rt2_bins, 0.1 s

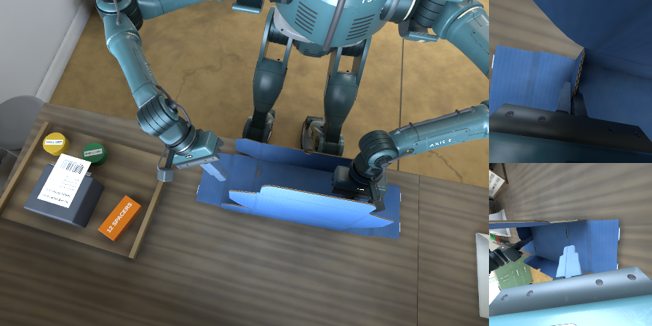R 518 -189 94, 18 60 -78, 14 -80 -58, 0. L 515 122 17, 35 0 -94, 1 -100 0, 3. Base. Camera 758 -103 828, -35 -5 -93, -19 98 2

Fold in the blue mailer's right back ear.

0 142 127 124 130 126 129 255 128 128 128 128 128 128 244 128 128 128
